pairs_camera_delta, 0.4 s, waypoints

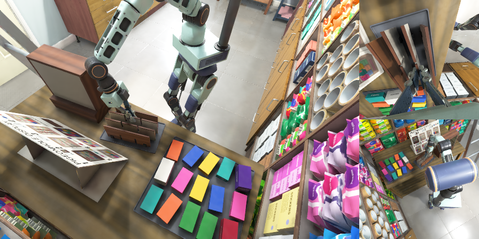R -220 -9 858, 27 62 74, 24 -79 57, 5. Base. Camera 1656, 7 -57 -82

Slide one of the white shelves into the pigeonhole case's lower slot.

position x=+9 y=-63 z=-79 rotation rx=-1.8 ry=-0.5 rz=+0.1 grip=-5
